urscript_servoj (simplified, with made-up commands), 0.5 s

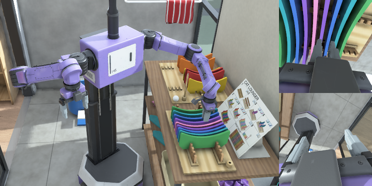R joints 79 101 129 122 -12 -147 85, 329 -429 419, 0 0 -100, 0 -100 0, 94. L joints 77 40 97 79 -67 -105 126, 589 229 187, 2 1 -100, 82 -58 1, 20. Torso joints 831. Base. Camera 1241 -902 1244, -59 55 -59, 67 75 4
right: servoj([1.3827, 1.7659, 2.2523, 2.1345, -0.2158, -2.5722, 1.4846])
right: rq_move(0)
left: servoj([1.3479, 0.7011, 1.6972, 1.3782, -1.1777, -1.8306, 2.2030])
left: rq_move(201)
set_torso([0.831])
set_base([0.000, 0.000, 0.0000])

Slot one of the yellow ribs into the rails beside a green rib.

right: servoj([1.3816, 1.7650, 2.2550, 2.1349, -0.2139, -2.5749, 1.4880])
left: servoj([1.2764, 1.1476, 1.6977, 1.8116, -1.2206, -1.7579, 2.1670])
set_base([0.000, 0.000, -0.0004])
